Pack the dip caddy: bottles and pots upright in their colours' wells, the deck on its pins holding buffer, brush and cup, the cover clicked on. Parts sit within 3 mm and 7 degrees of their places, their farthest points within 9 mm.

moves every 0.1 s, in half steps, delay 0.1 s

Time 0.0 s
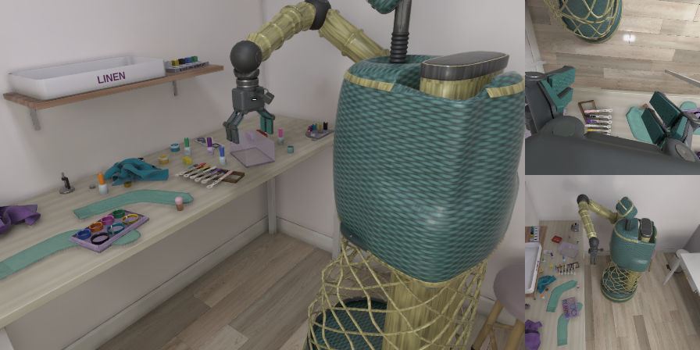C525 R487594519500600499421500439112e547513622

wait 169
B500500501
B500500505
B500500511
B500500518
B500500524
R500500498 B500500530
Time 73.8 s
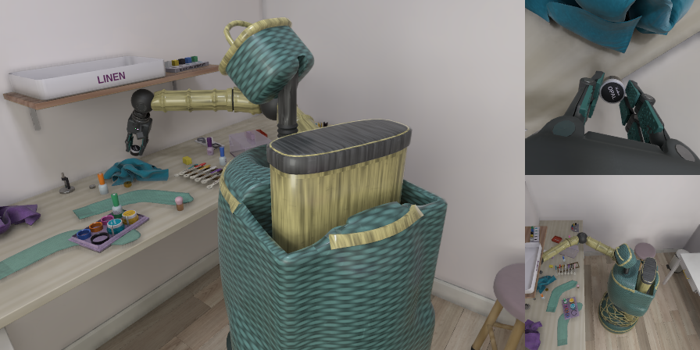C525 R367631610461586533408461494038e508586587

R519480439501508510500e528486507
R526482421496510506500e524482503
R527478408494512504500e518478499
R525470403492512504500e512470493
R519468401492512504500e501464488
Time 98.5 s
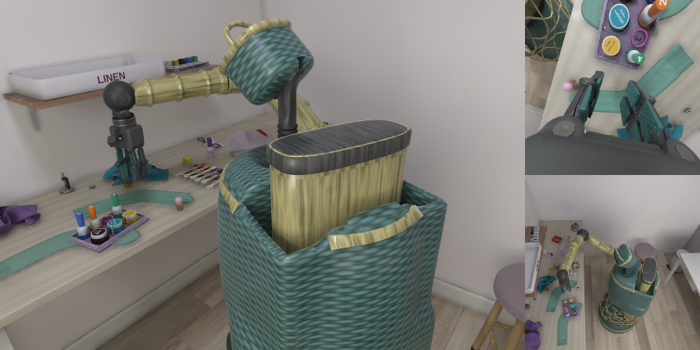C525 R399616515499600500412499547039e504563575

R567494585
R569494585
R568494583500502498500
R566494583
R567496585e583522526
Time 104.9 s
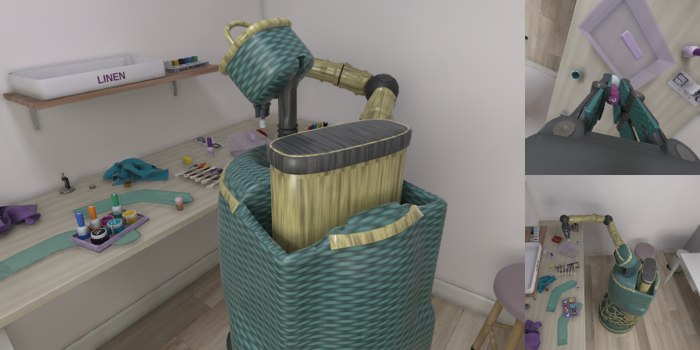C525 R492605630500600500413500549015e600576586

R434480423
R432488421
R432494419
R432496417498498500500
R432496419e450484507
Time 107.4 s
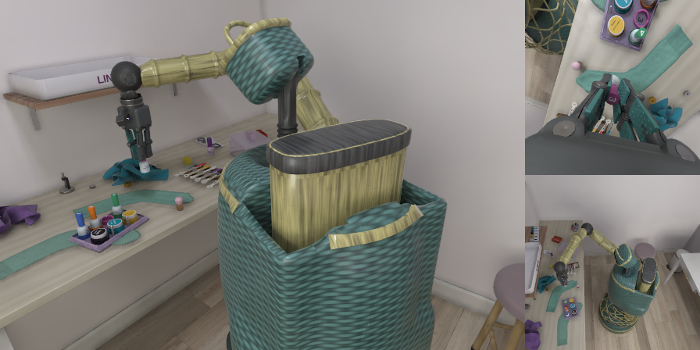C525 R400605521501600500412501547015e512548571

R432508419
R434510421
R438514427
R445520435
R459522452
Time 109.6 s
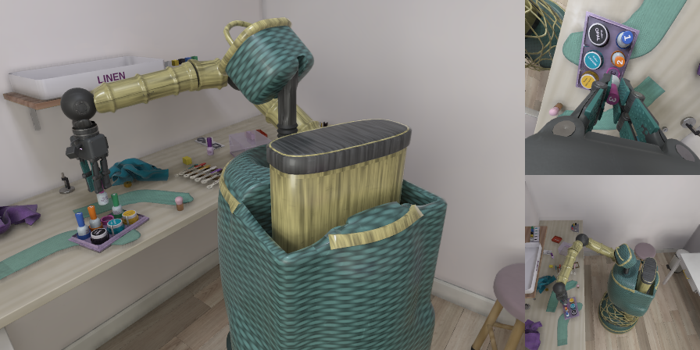C525 R378618494501600500411500546015e482551553

R500556500
R500540500
R500526500
R500518500
R500516500
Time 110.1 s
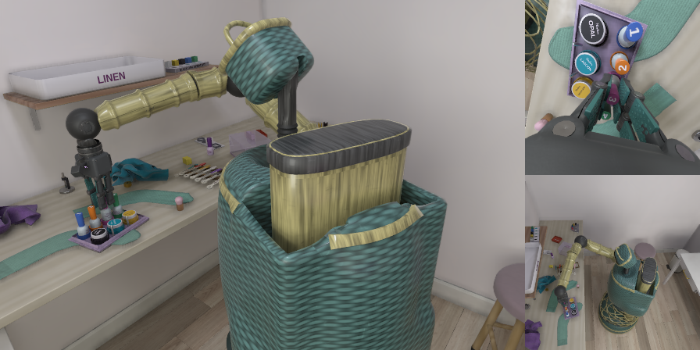C525 R378631495501600500411500546015e480557555

R500514498
R502508498
R502502500
hold
hold
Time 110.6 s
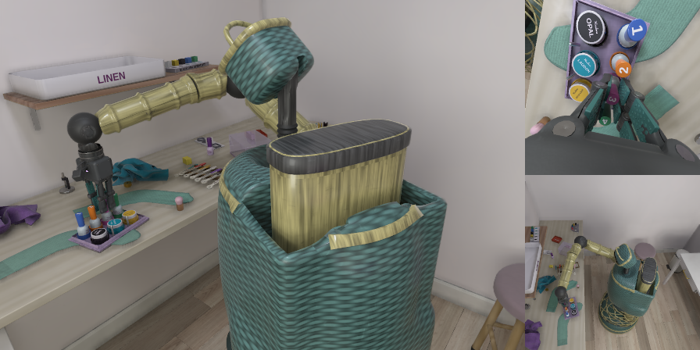C525 R378633494500600500411500546015e480558556

R500500500500500500510
R500500500500500500508
hold
hold
hold
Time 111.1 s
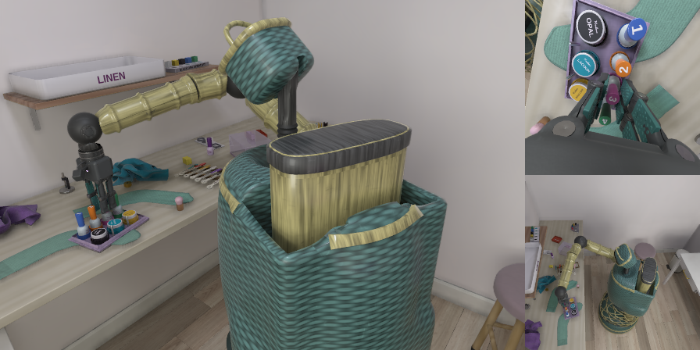C525 R378633495500600500411500546023e480558556

hold
R500478500
R502454504500500500509
R507442518502502502500
R512446535504504506500
R519462563506504508500
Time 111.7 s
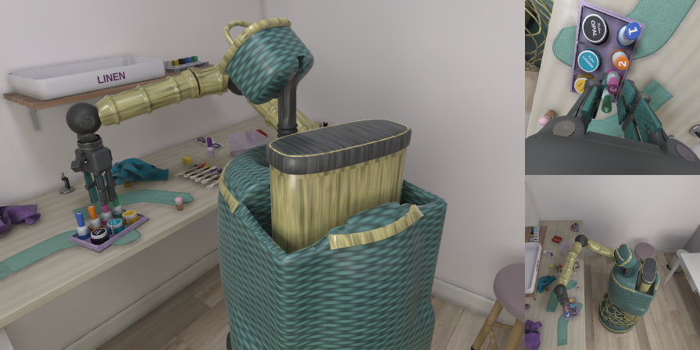C525 R378625496500600501412499547032e482555556

R527480587509504510500
R531492598511506513500
R533494602511506513500
R533496600511506513500
R531498602511506513500
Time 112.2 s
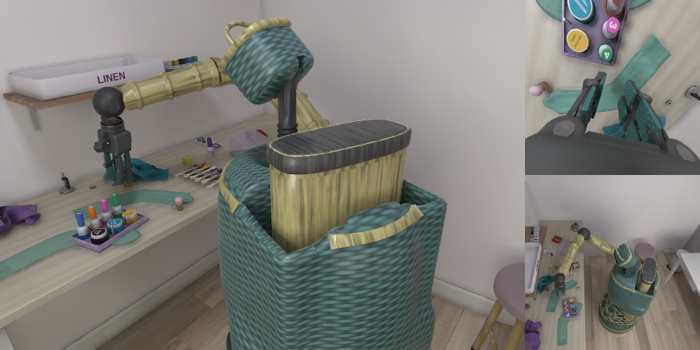C525 R385619519489599509415486550032e500550566

R531500602511506513500
R531500602511506513500
R533500600511506513500
R533500602511506515500
R533502602509506516500
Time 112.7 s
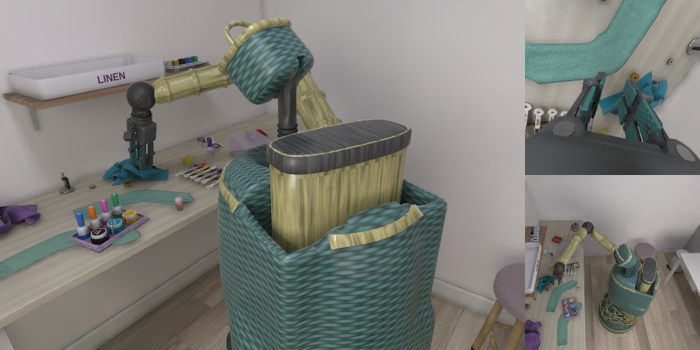C525 R394619548477595519421470553032e521551576

R531502602509506514500
R531504600511506513500
R531502600511506515500
R533502600509506516500
R533504602509506514500
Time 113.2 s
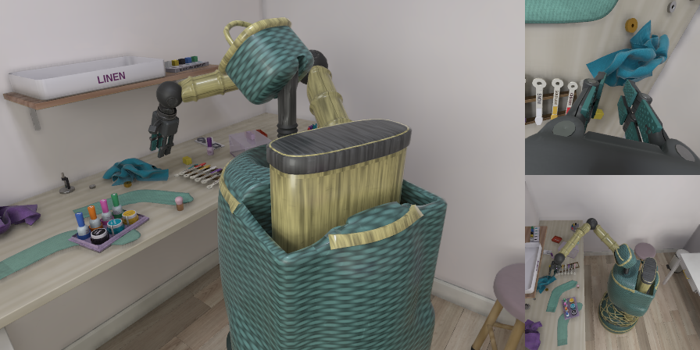C525 R404620579464588530430453554032e545557584

R531506602509506512500e561532521
R531506600505506512500
R533508600502506508500
R533508600500504504500
R531508598498504504500
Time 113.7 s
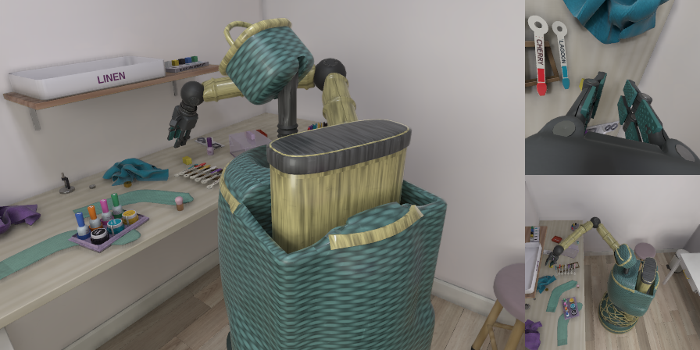C525 R412622605457583535438445555032e557564589

R533510600498506502500
R533510600498506502500
R531510598498506502500
R533512600498506502500
R533512600498506502500
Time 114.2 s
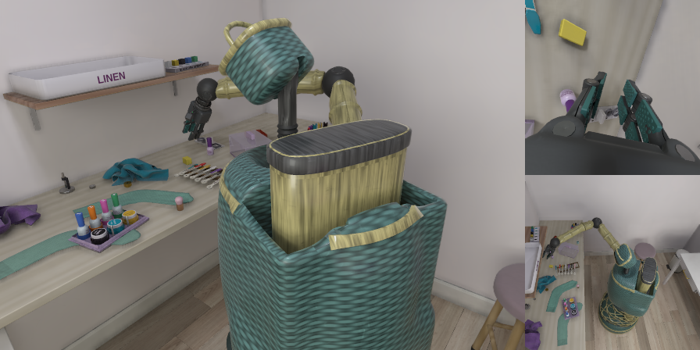C525 R421625633457583535442445559032e565572592

R533512598500506502500e513534511
R531512597498504502500
R526512583496504500500
R521514563494504496500
R512514539491504488500
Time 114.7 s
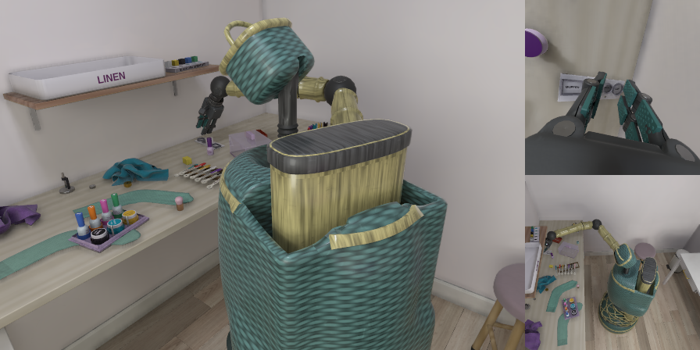C525 R430629659458584534445446564032e567580595

R507514520487502481500
R502516506481500477500
R500520498479500473500
R502522498478500471500
R502518496476500471500
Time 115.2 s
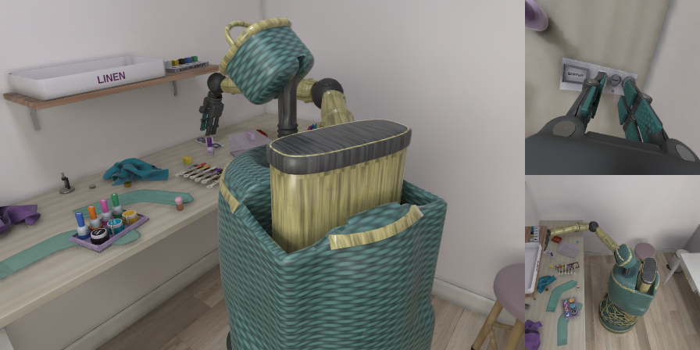C525 R432634665474594521438467571032e554581595

R500514496476502471500
R500510498481502473500
R500506496485500481500
R500502496489500487500
hold
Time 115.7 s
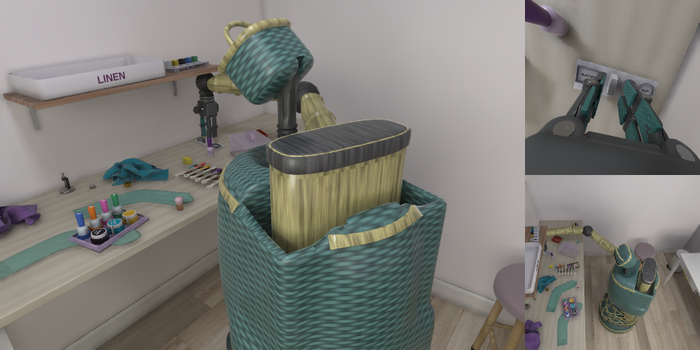C525 R433638664498600501434498575032e531584593

hold
hold
hold
hold
hold
hold
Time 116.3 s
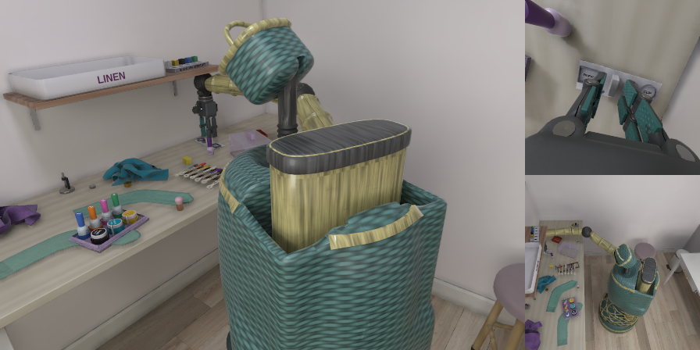C525 R433638664500600500434500575032e530584593

R498500498
hold
hold
hold
R500514502
R500528504500498500500
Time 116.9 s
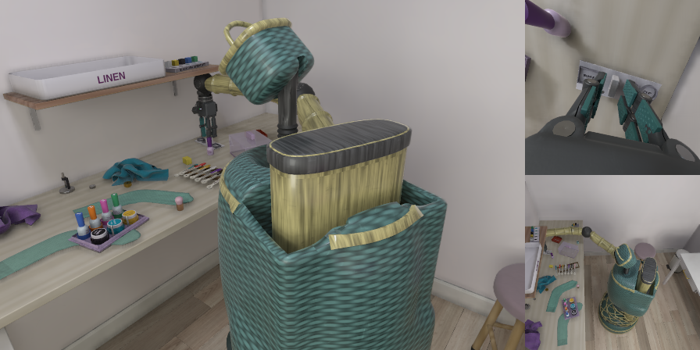C525 R433638664500600500434500575032e530584593

R500528502
R500518500500500500475
R500510498
R500506500
hold
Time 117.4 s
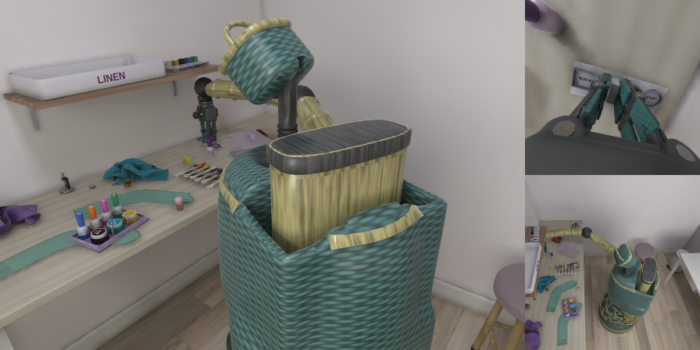C525 R433644665500600500433500575011e530586594

hold
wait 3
R498486500504500504500
R498472500509500510500
R500464500515500517500
R500468500519500523500
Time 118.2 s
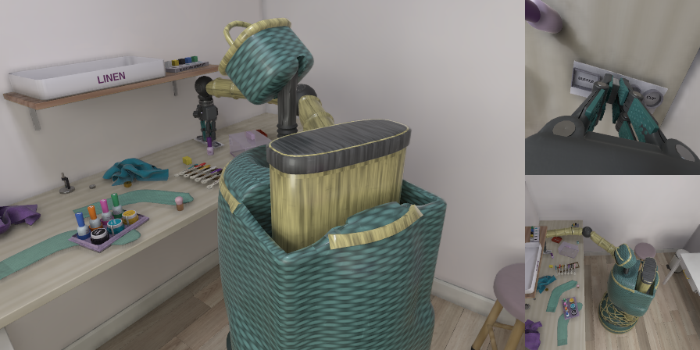C525 R432640665495600504434494575011e537583594

R498474502521500527500
R496478502524500529500
R498478500524500529500
R498478498524498529500
R494480492519500527500
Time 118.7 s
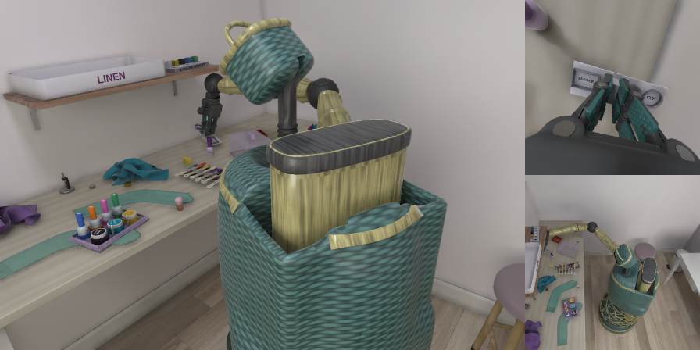C525 R432634665471592525439462570011e558581595

R489482483515502523500
R478482463509506518500
R467482442503510514500
R456480422497514510500
R451480410492514508500
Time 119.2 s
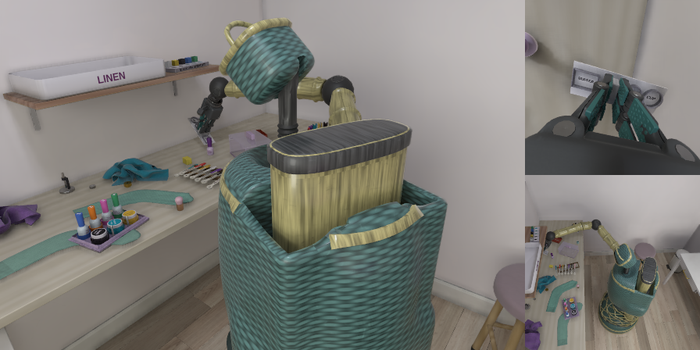C525 R427629658457583536451445568011e565578594

R451480406490514507500
R453482404490516507500e472474491
R457480402490516507500
R463482398490516507500
R471482397492516506500
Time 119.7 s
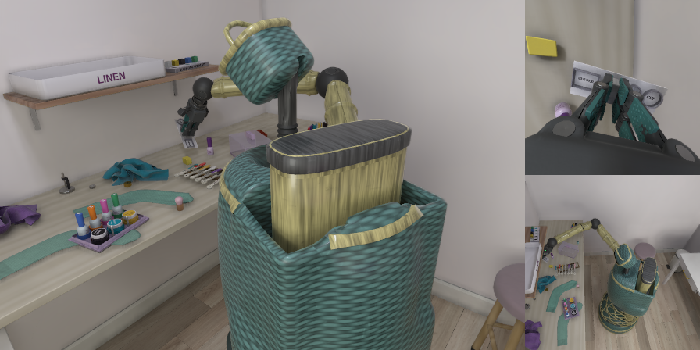C525 R414624629457583536467449579011e557568591

R476484395492516506500
R478486395490516507500
R478488395488514507500
R478488395488514505500
R478488395488516503500e465474484
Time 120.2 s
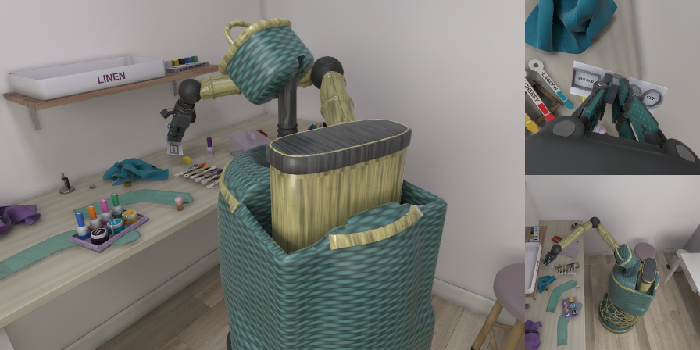C525 R408620603457583536481453586011e552560587

R478490393484516499500
R480492393482516495500
R480490395482518493500
R480492393482518493500
R478494393484516493500
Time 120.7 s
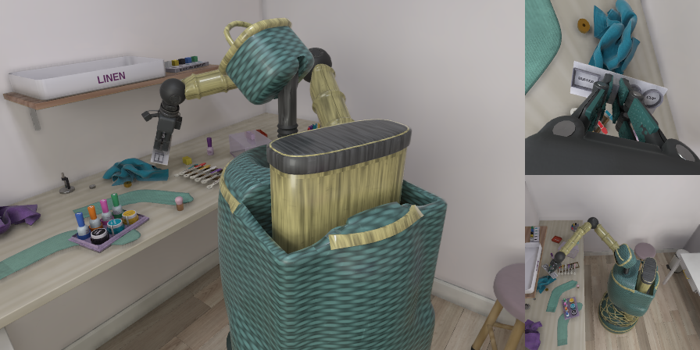C525 R402617573464588530496466594011e540552581

R480494395484516493500
R480494393484518493500
R480494393484518493500
R478494393483518491500e436486467
R478496393483518491500e434488467
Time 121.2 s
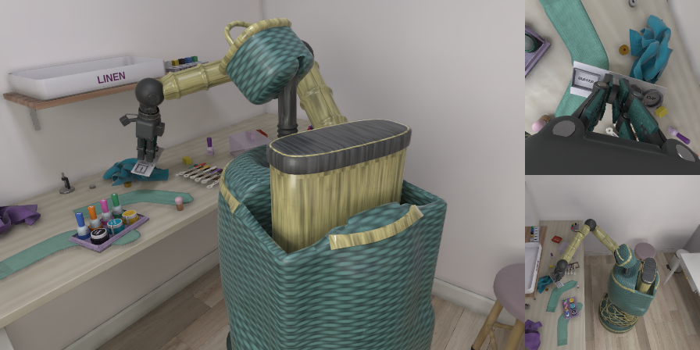C525 R397616544475594521510481598011e524545572

R478498393483520491500e436486463
R480498393485520491500e436486459
R480500393487518491500
R480502395487518491500
R480504393485520491500
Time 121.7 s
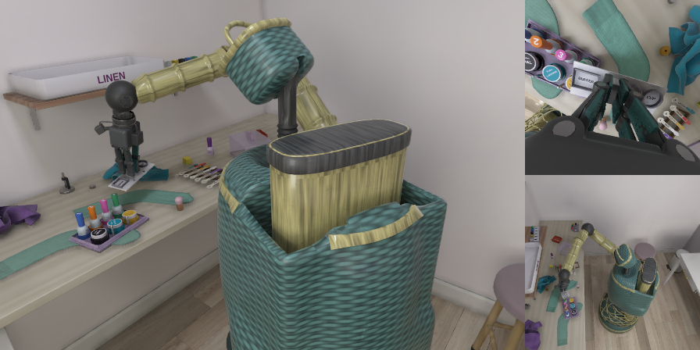C525 R391615514487598511527493596011e506541561

R480504395487520491500
R481510399487518489500
R483514409489516491500
R489518435492512492500
R494518460496508496500
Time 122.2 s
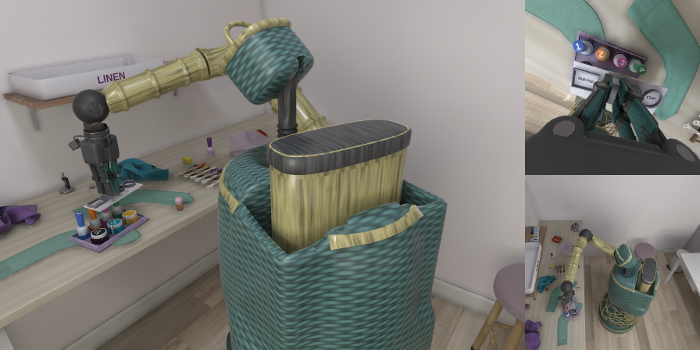C525 R386617486498600502544499590011e489540548

R497514482
R500506494498500500500
hold
R500498502
hold
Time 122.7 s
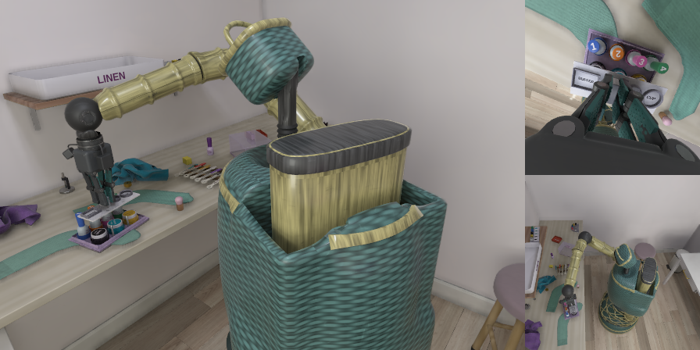C525 R385620481500600499547501588011e485541546

hold
R498518500
R498538502
R498548502
R498546500
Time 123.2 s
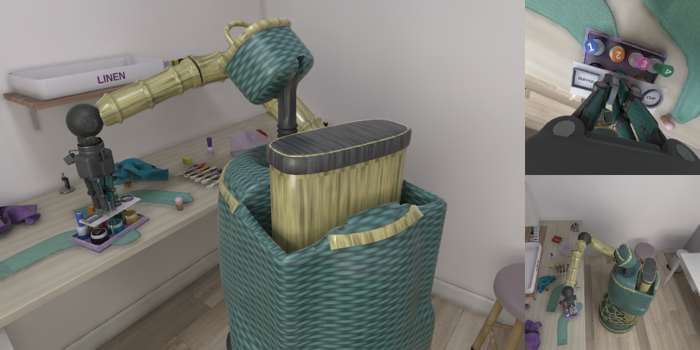C525 R385627481500600499547501588011e483543547

R500534500
R500522500
R502516500
R500514500
R500510500
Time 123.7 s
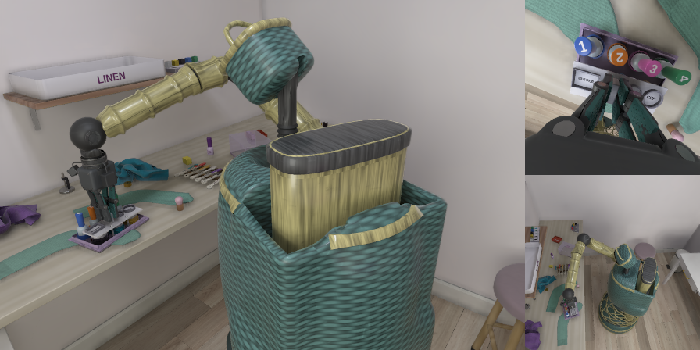C525 R385634481500600499547501589011e481546547

hold
hold
hold
R500500500500500500510
R500500500500500500507
hold
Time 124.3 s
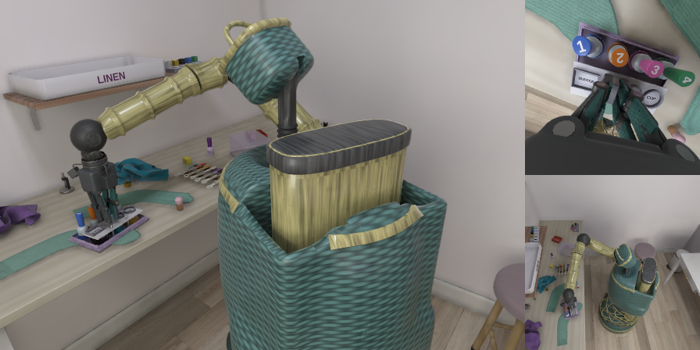C525 R385634481500600499547501588021e481546547

hold
hold
hold
R500478502
R502456506500500500527
R509444520500502500500
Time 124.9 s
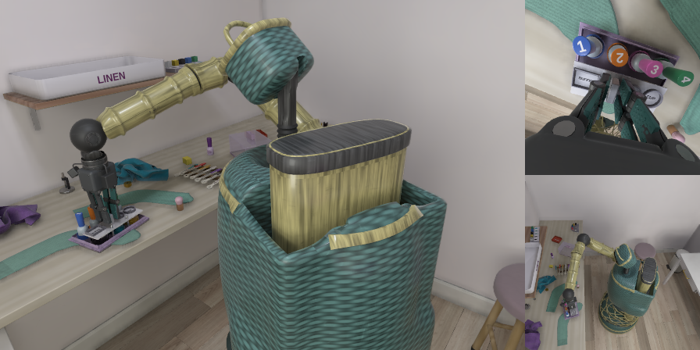C525 R385632481500600499547501588019e482545547

R514446535500504500500
R523460561500506500500
R530478583500506500500
R535492594500508500500
R535500596500508500500
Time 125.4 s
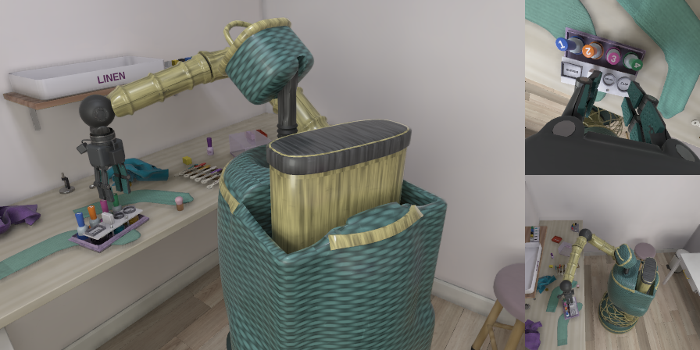C525 R391621497499600499551501586046e497542556

R535502594500508498500
R537504596502510498500
R537504598502510500500
R535506596500508500500
R535508596500508500500
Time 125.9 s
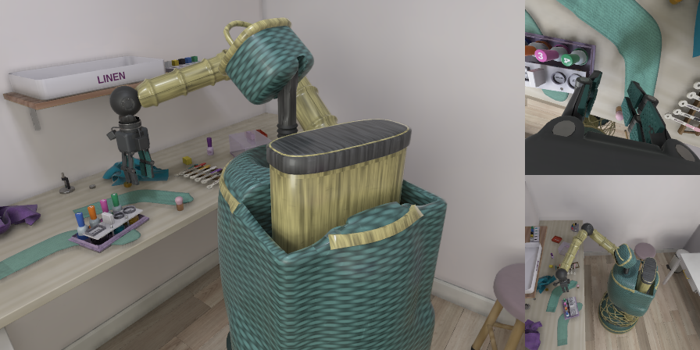C525 R401622524499600499558501581046e514545568

R535510596502508500500
R537508596502508500500
R537510596500508500500
R535512596500508498500
R535514596502510498500
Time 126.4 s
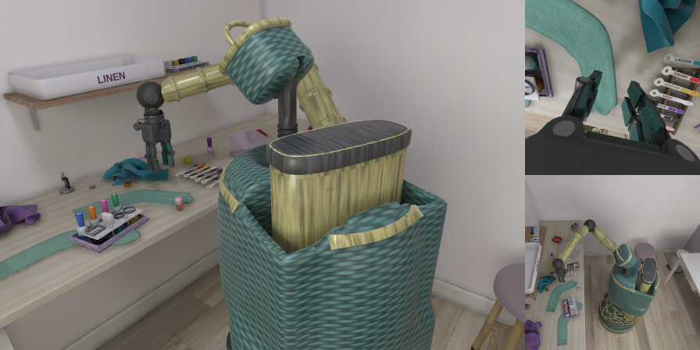C525 R410624548499600499563501577046e527548576

R535514594502508500500
R535514596500508500500e547528526
R535516594500508500500e543528524
R535518594502508500500e539524520
R535518594502508500500
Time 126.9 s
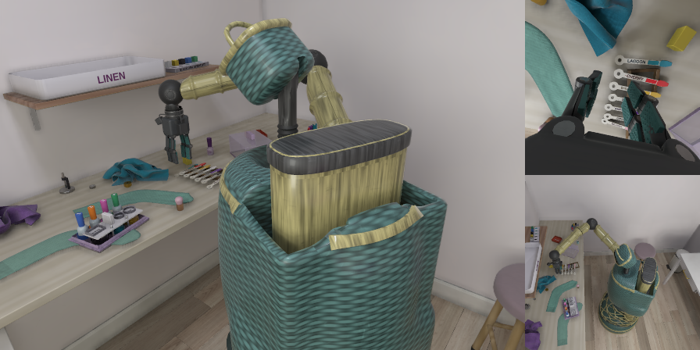C525 R421629577500600499570501571046e542556584

R531520597500510500500
R519526593500510500500
R503528588502508500500
R476526575502508500500
R455524558502508500500
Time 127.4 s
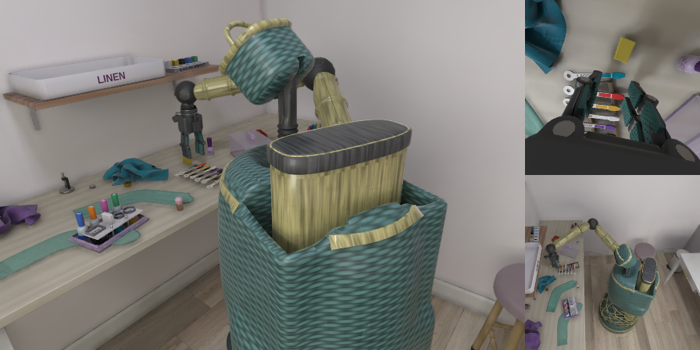C525 R426635601499600499575501566046e545562587

R452520537502506500500
R463510520502504500500
R480504507
R492500500
hold
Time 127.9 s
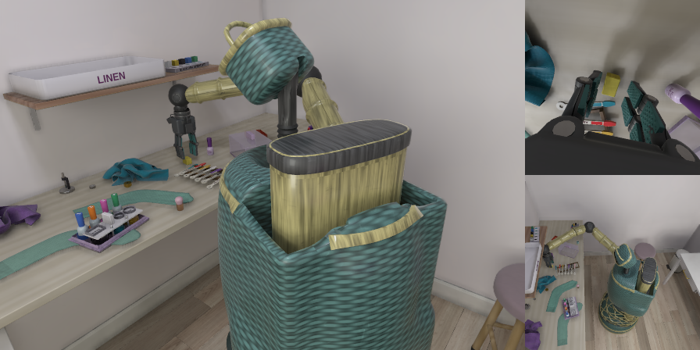C525 R417640611500600499579501562046e535567588

hold
hold
hold
R498510498500498500500
R496520496500496500500
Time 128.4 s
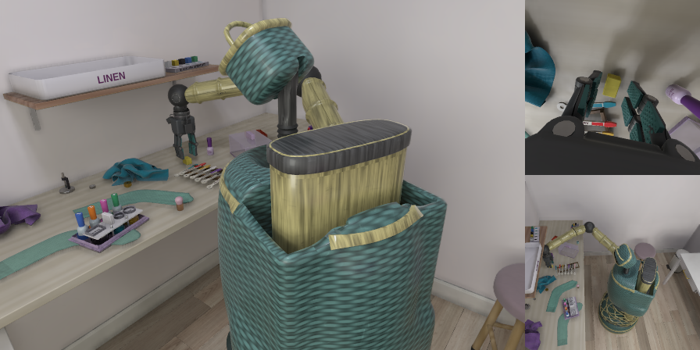C525 R417640611500600500578501562046e534567588

R496522498
R498516498500500500475
R500508498500500500500
R500504500
hold
